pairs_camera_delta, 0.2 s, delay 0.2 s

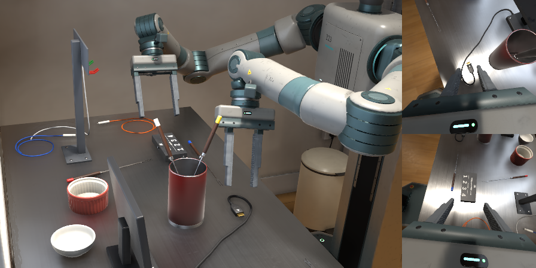R -120 -61 1458, 13 98 -15, -95 7 -31, 91. L 90 106 1141, -6 100 -3, -98 -6 -17, 48. Camera 650, 5 -90 -43

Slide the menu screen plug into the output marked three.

R: position x=+1 y=+4 z=+1 rotation rx=+3.1 ry=-2.6 rz=-1.2 | L: position x=-7 y=+2 z=+10 rotation rx=+2.0 ry=-6.1 rz=-4.1
